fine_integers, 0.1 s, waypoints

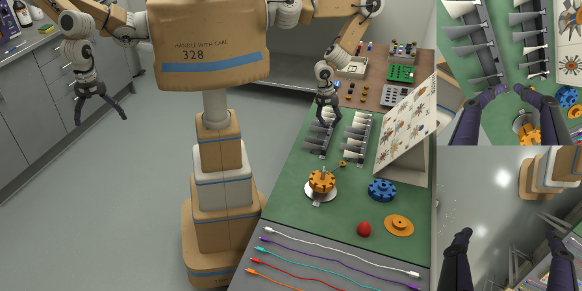R 271 -385 1167, 0 0 -100, 0 100 0, 126, tips 0 -74 146, 0 74 147. L 114 454 903, 15 16 -98, 66 71 22, 13, tips 0 16 146, 0 -15 147. Base. Camera 1265 -62 1809, -77 4 -63, 11 99 -8
27100,-38465,116729,1,-31395,-15,12610,0,-7439,14612,0,7364,14674,11369,45400,90260,11151,28376,3118,1348,0,1557,14560,0,-1451,14662,0,0,0

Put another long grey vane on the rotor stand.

27154,-38473,116710,-6,-31401,-11,12610,0,-7436,14613,0,7361,14675,9229,46220,89528,15550,25730,2819,1298,0,1485,14569,0,-1441,14639,45,-33,-13
